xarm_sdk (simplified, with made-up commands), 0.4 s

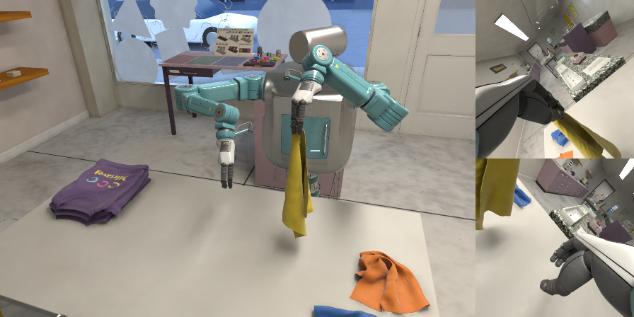R 550 -184 1003, 0 0 -100, 98 21 0, 41, tips 15 19 124, 21 75 125, 4 75 126. L 579 38 1224, 28 -4 -96, -96 1 -28, 0, tips 15 -41 125, 21 -49 125, 4 -46 125. Base. Camera 1457 180 1618, -82 -30 -48, -32 95 -4
right.set_servo_cartesian([549.8, -184.4, 1002.8, 179.9, -0.2, 102.4])
right.set_gripper_position(363)
right.move_thumb(15.0, 18.9, 124.3)
right.move_index(20.9, 74.8, 125.1)
right.move_middle(4.0, 74.9, 125.6)
left.set_servo_cartesian([578.5, 37.5, 1224.3, -163.5, -2.4, -91.1])
left.set_gripper_position(0)
left.move_thumb(14.6, -41.4, 124.8)
left.move_index(21.3, -49.2, 125.3)
left.move_middle(4.2, -46.5, 125.3)
base.move(0.0, 0.0, 0.0)

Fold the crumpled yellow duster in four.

right.set_servo_cartesian([550.0, -184.5, 1002.4, 179.9, -0.2, 102.4])
right.set_gripper_position(364)
right.move_thumb(15.2, 19.4, 124.3)
right.move_index(20.9, 74.9, 125.1)
right.move_middle(4.1, 74.6, 125.6)
left.set_servo_cartesian([578.5, 42.4, 1222.8, -163.5, 10.7, -89.7])
left.move_thumb(19.9, -77.2, 105.9)
left.move_index(18.3, -25.1, 112.9)
left.move_middle(5.2, -34.1, 118.1)
